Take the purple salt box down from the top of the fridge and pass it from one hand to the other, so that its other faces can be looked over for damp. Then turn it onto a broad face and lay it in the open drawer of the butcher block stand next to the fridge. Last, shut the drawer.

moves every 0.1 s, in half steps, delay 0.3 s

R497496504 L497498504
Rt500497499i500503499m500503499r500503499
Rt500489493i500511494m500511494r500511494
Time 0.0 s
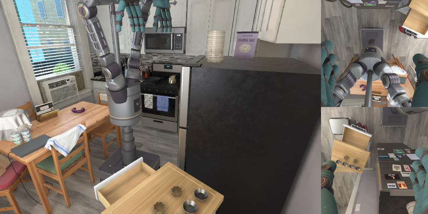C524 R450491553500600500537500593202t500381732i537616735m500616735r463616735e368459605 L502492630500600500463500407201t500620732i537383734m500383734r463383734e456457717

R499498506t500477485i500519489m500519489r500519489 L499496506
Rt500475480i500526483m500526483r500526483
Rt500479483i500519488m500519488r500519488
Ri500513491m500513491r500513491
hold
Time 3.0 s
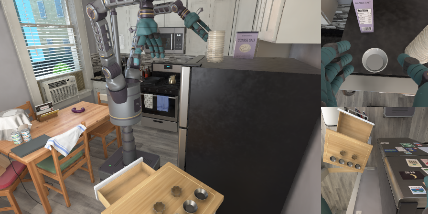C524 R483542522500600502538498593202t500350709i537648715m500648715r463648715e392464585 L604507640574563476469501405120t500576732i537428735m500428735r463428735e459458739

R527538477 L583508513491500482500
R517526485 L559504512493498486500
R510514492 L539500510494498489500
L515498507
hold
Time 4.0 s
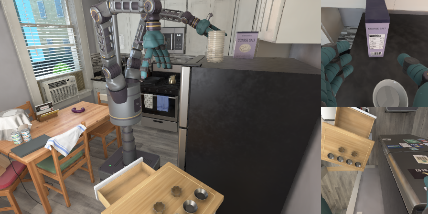C524 R492554514502600502538497593202t500350709i537648715m500648715r463648715e400467578 L630510642584547473470500405124t500578732i537425735m500425735r463425735e466460732

R496492509
R496492509 L498494508
L496496507
hold
hold
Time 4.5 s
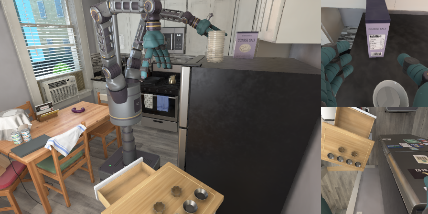C524 R492554514502600502538497593202t500350709i537648715m500648715r463648715e400467579 L630510642584547473470500405124t500578732i537425735m500425735r463425735e466460732

L511500494t500496500i500503500m500503500r500503500
L527504487500498500500t500491500i500509500m500509500r500509500
L550512473500496500500t500488500i500512500m500512500r500512500
L571518463500494498500t500489500i500512500m500512500r500512500
L587518460t500501500i500501500m500500499r500500499
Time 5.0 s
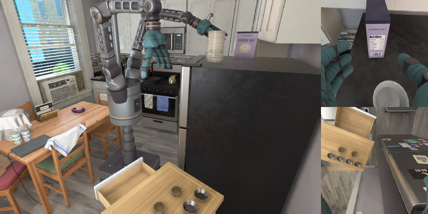C524 R492554514502600502538497593202t500350709i537648715m500648715r463648715e399467579 L633511641584547473470500405118t500575732i537428735m500428735r463428735e469461729

L595516464500496498500t500495500i500503500m500503500r500503500
L597512473t500498500i500502500
L595510476499500496500t500495500i500505500m500505500r500505500
R497494505 L585508482t500499500i500501500m500501500r500501500
L572506488t500491499i500504500m500504500r500504500
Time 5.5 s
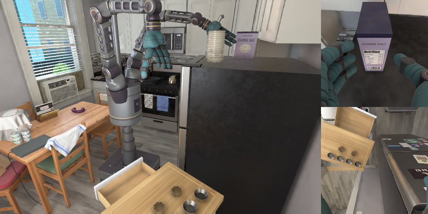C524 R492554514502600502538497593202t500350709i537648715m500648715r463648715e399467579 L652516632584549477474500404101t500566732i537437735m500437734r463437734e482467715

L549502491t500498500i500502500m500502500r500502500
L527498497t500496500i500503500m500503500r500503500
L508494500t500501500i500500499m500501500r500501500
Li500499500
Li500499500
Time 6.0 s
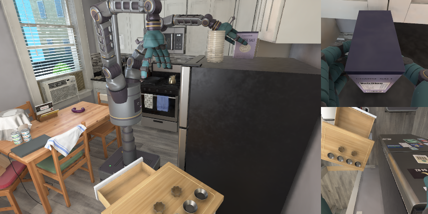C524 R492554514502600502538497593202t500350709i537648715m500648715r463648715e399467579 L671519627584549477473500404090t500560732i537442735m500442735r463442735e500480704

hold
hold
hold
L497496505
hold
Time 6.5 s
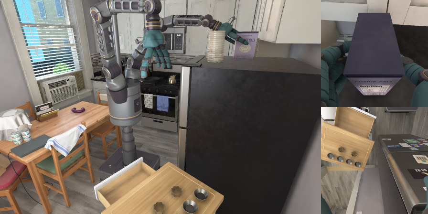C524 R492554514502600502538497593202t500350709i537648715m500648715r463648715e399467579 L671518627585547477473500404090t500561732i537441735m500442735r463442735e500480704

hold
hold
hold
hold
Lt500495500i500505500m500505500r500505500
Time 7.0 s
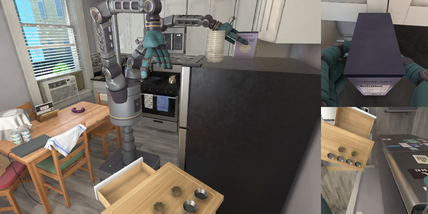C524 R492554514502600502538497593202t500350709i537648715m500648715r463648715e399467579 L671518627585547477473500404090t500561732i537441735m500442735r463442735e500480704

hold
Lt500495500i500505500m500505500r500505500
Lt500495500i500505500m500505500r500505500
Lt500495500i500505500m500505500r500505500
Lt500495500i500505500m500505500r500505500
Lt500495500i500505500m500505500r500505500
Lt500495500i500505500m500501500r500501500
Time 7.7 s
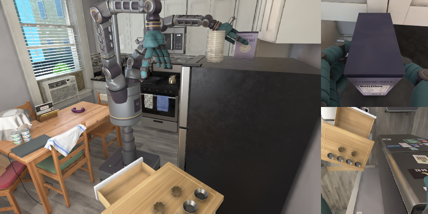C524 R492554514502600502538497593202t500350709i537648715m500648715r463648715e399467579 L671518627585547477473500404078t500555732i537448735m500449735r463449735e500480704

Li500501500m500502500r500502500
Lt500489498i500505499m500505499r500505499
Lt500482496i500509498m500510498r500510498
Lt500480495i500511498m500511498r500511498
R497496505500502500500 L497494505t500480495i500512498m500512498r500512498
R496496507502502498500 L495490505500498500500
R494496509505504495500 L491478504
R492496511508506491500 L481464502498496500500
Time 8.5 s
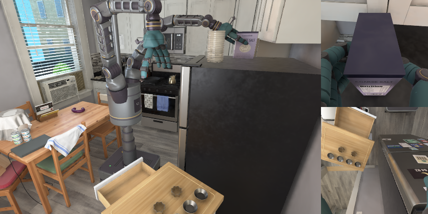C524 R492554514502600502538497593202t500350709i537648715m500648715r463648715e399467579 L671518627585547477473500404069t500550732i537452735m500452735r463452735e500480704

R489496514511508488500 L463444501
R488494518511508486500 L440426502
R484494517513508486500 L418418510500504498500
R486494520513510484500 L405428516500508500500
R488496518513510484500 L400438521498512502500
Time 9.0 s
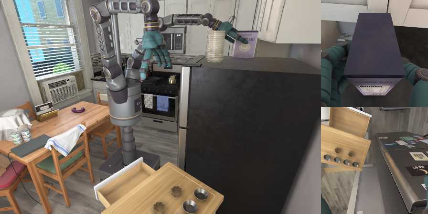C524 R492554516508599508542489590202t500350709i537648715m500648715r463648715e395466580 L668514626585547478475500403069t500550732i537452735m500452735r463452735e495476705

R492498519513510484500 L395450524497514504500
R492498519513508486500 L393452527497516504500
R491498516513510486500 L388456529499516504500
R489498516513510486500 L386454528499516504500
R488498518513510484500 L385454526499518506500
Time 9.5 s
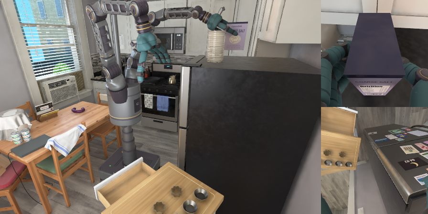C524 R490554520522596519547473584202t500350709i537648715m500648715r463648715e390465583 L644499629583547471467499406069t500550732i537452735m500452735r463452735e477464722

R488496518513508484500 L386460520497518505500
R488498518513508484500 L387470514497520505500
R491500516513510486500 L387486502499520506500
R492500519513510486500 L388500490499522506500
R491498516513510486500 L388512480497524505500
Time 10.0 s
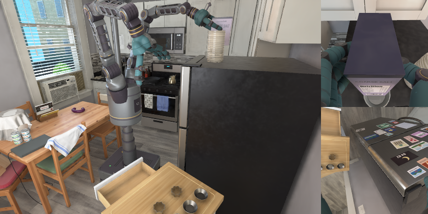C524 R489554524534590527549459577202t500350709i537648715m500648715r463648715e386464585 L619492634578547459456497411069t500550732i537452735m500452735r463452735e463460740

R489498516513510486500 L389516476497524505500
R488498518513510486500 L387516473497524505500
R490498520513508484500 L387518475497524505500
R490500520513508484500 L387520475497526504500
R490500518513510486500 L389520476497526504500
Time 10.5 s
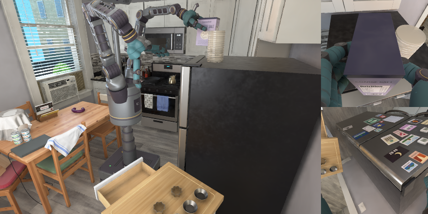C524 R487555528549580534549442565202t500350709i537648715m500648715r463648715e381463588 L588495629567548444439493421069t500550732i537452735m500452735r463452735e449460758

R490500518513510486500 L389518474497526505500
R490498520515510487500 L389518474497526505500
R490498520515508487500 L389518474497524505500
R490498518513508486500 L391520472497524505500
R492500519513508486500 L398526467499524506500
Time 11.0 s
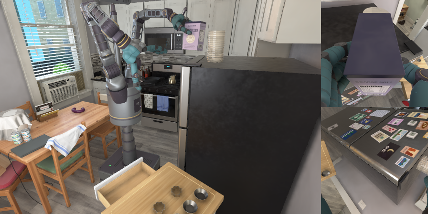C524 R486555532562568539545429554202t500350709i537648715m500648715r463648715e378462591 L560502621553548430424490436069t500550732i537452735m500452735r463452735e440462768

R490500520513510486500 L411532458499520506500
R492500521513510486500 L423542446497516504500
R492500519513510486500 L436552434497514504500
R492500519513508486500 L445558428500512502500
R490500518515508487500 L452560423500510502500
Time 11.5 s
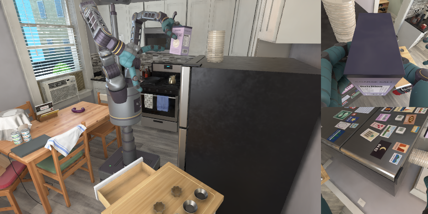C524 R484555535572556541540419542202t500350709i537648715m500648715r463648715e376462592 L537509613540548421415487449069t500550732i537452735m500452735r463452735e438463772

R490500520515508487500 L455562422498508502500
R490500520513510486500 L455564422498506502500
R492498521511508488500 L458554433498506502500
R494498517508506491500 L465538450
R495498513507504493500 L474524466498504500500
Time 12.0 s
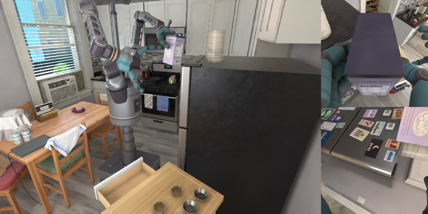C524 R483556539581542540533410528202t500350709i537648715m500648715r463648715e375462593 L524526593532547418411485457069t500550732i537452735m500452735r463452735e445460761

R495498515507502495500 L477520471
R493498513505502495500 L480520469500504502500
R496498511505504495500 L476522465
R496498511507504493500 L479522463498504502500
R495498513507504493500 L473524462e552508466
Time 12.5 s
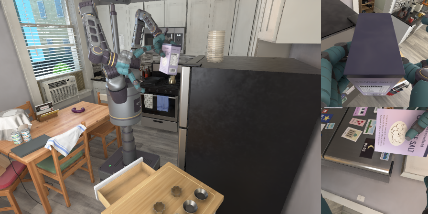C524 R482556542587531538526405518202t500350709i537648715m500648715r463648715e374462593 L517539579529547417410485460069t500550732i537452735m500452735r463452735e451458748

R493498513505504493500 L476526465498504500500e555512462
R494498517508504491500 L468532455498506502500e557512450
R493498515508506491500 L471538451498506502500e555516442
R495498513507504493500 L472528456e547514450
R496498509505502495500 L481518474e534512464
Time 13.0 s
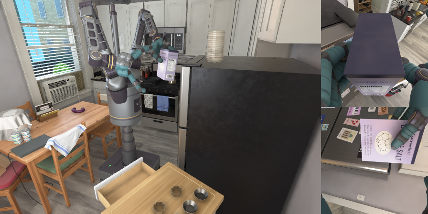C524 R481556544590523536520403512202t500350709i537648715m500648715r463648715e374462592 L511548567526547416408485463069t500550732i537452735m500452735r463452735e463459737

R496496509 L489500494e520508484
Le510504492
hold
hold
L499492504
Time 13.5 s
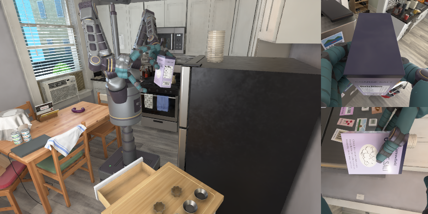C524 R481556546592517534516401506202t500350709i537648715m500648715r463648715e375462591 L507556558524547415408484465069t500550732i537452735m500452735r463452735e469461730

hold
R498496502 L498490502
L495488503
R497496504
hold
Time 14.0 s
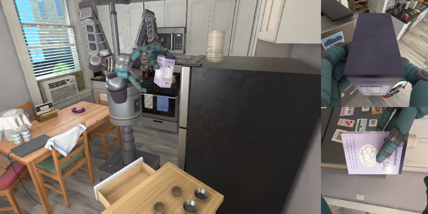C524 R481556546592517535516401506202t500350709i537648715m500648715r463648715e375462591 L507556558524547415408483465069t500550732i537452735m500452735r463452735e469461729

L499490506
hold
R505496507t500508507i500493502m500493502r500493502
R516498511t500513512i500488507m500488507r500488507
R535502519500500498500t500514512i500488508m500488508r500488508
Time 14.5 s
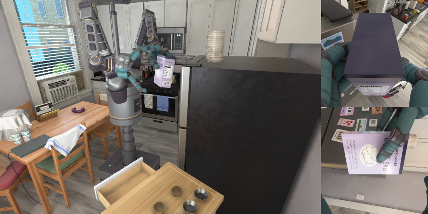C524 R481556546592517535516401506202t500350709i537648715m500648715r463648715e375462591 L507555558524547415408484465069t500550732i537452735m500452735r463452735e469461729

R552504527t500515511i500489508m500489508r500489508
R563506531t500515510i500488508m500488508r500488508
R562506529t500513508i500486509m500486509r500486509
R552504527498502500500t500511507i500488508m500488508r500488508
R535502519t500510505i500489506m500489506r500489506
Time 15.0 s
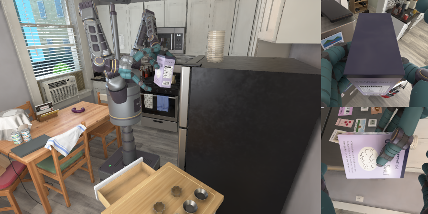C524 R488557548592516535515401506202t500364722i537635723m500635723r463635723e376463589 L507555558524547415408484465069t500550732i537452735m500452735r463452735e469461729

R520500514t500508503i500488503m500488503r500488503
Rt500507501i500488501m500488501r500488501
R499496506t500497499i500499501m500499501r500499501
Rt500502501i500499502m500499502r500499502
Rt500511504i500494503m500495503r500495503
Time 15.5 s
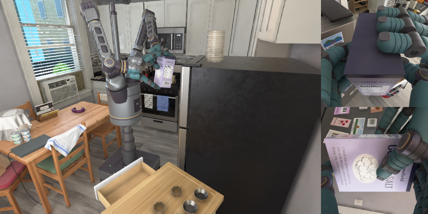C524 R500559553592516535515401506202t500381731i537614734m500614734r463614734e379463587 L507556558524547415408484465069t500550732i537452735m500452735r463452735e469461729

Rt500518506i500489504m500489504r500490504
Rr500490503
Rt500520507i500485503m500485503r500486503 L497494505t500490498i500506499m500506499r500506499
L496492507t500501500i500501500m500501500r500501500
Ri500487502m500487502 Li500499500m500499500r500499500
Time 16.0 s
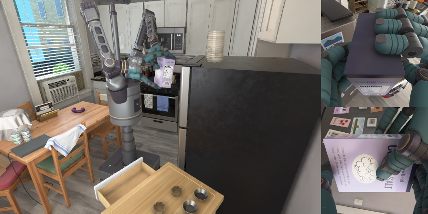C524 R500559553592516534515401506202t500382731i537614735m500614735r463614735e378463588 L507556558524547415408484465069t500550732i537452735m500452735r463452735e469461729

Ri500490502m500490502r500490502 L496492509t500501500i500498500m500498500r500498500
Lt500501500i500498500m500498500r500498500
Lt500502500i500498500m500497500r500497500
L494498509t500508500i500492500m500492500r500492500
L493494515t500513500i500487500m500488500r500488500
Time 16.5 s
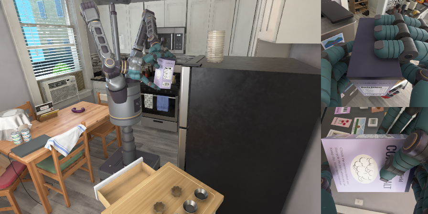C524 R500560553592517534516401506202t500377730i537609735m500609735r463609735e379463587 L507555558524546415408483465074t500552732i537450735m500450735r463450735e469461730

L490484529t500515500i500486500m500486500r500486500
L487474546
L483464566i500495499
L480458580
R495496503t500526509r500493502 L484454578
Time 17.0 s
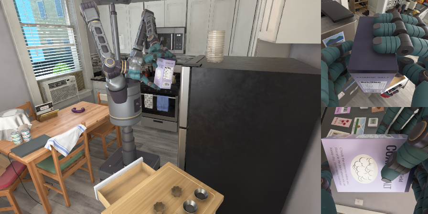C524 R500560553592517535516401506202t500377730i537609735m500609735r463609735e378463588 L505552563524546415408483465103t500567732i537435735m500435735r463435735e465460735

R493504496498500502500 L495452566
R488516487495498507500 L508452551
R482534476491496515500 L527444536
R474552468486494520500 L548432526
R467566461483492525500 L567420513500500500500
